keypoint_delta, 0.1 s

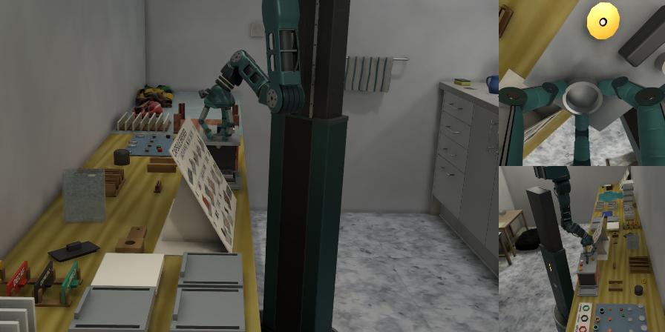R -84 445 1935, -1 100 0, 97 0 22, 42, tips 0 -29 152, 27 15 152, -25 14 152. Base. Camera 620, 1 27 96, 100 -3 0

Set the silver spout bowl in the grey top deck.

R500501500495500498506501500t500497500i503502500m497501500 B500500500
